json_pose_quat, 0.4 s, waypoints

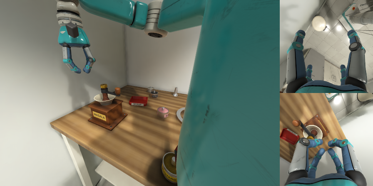R 473 -262 1105, 1 0 -100, 95 30 0, 23, tips 0 -22 120, 15 0 119, 0 15 119, -15 0 119. L 324 483 1190, 0 0 -100, 0 -100 0, 126, tips 0 73 123, 73 0 123, 0 -73 123, -73 0 123. Base. Head -59 22. Camera 124 -79 1157, 47 -79 -38, -86 -51 0
{"right": {"position": [0.473, -0.262, 1.105], "rotation": [0.003, 0.593, 0.805, 0.000], "gripper": 0.023, "thumb": [0.000, -0.022, 0.120], "index": [0.015, 0.000, 0.119], "middle": [0.000, 0.015, 0.119], "ring": [-0.015, 0.000, 0.119]}, "left": {"position": [0.324, 0.483, 1.190], "rotation": [0.000, 1.000, 0.000, -0.001], "gripper": 0.126, "thumb": [0.000, 0.073, 0.123], "index": [0.073, 0.000, 0.123], "middle": [0.000, -0.073, 0.123], "ring": [-0.073, 0.000, 0.123]}, "base": [0.000, 0.000, 0.000], "head": [-1.031, 0.392]}

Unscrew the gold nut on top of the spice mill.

{"right": {"position": [0.460, -0.351, 1.089], "rotation": [0.002, 0.737, 0.676, 0.001], "gripper": 0.039, "thumb": [0.000, -0.026, 0.123], "index": [0.026, 0.000, 0.123], "middle": [0.000, 0.026, 0.123], "ring": [-0.026, 0.000, 0.123]}, "head": [-1.029, 0.393]}
